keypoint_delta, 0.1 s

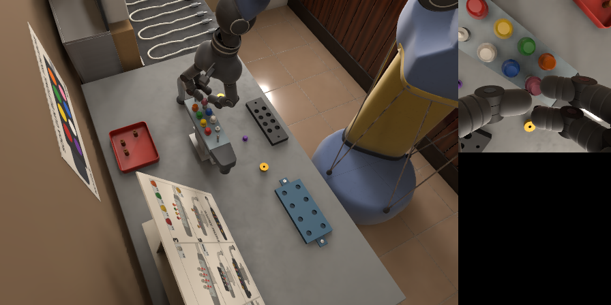R -23 613 518, -22 98 4, -85 -21 49, 3, tips 0 -14 158, 15 14 161, -15 8 158. Base. Camera 769, 5 86 50, 100 -6 0

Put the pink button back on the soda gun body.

R500502501498500501505502496t500504497i500495497m500500500 B500500500
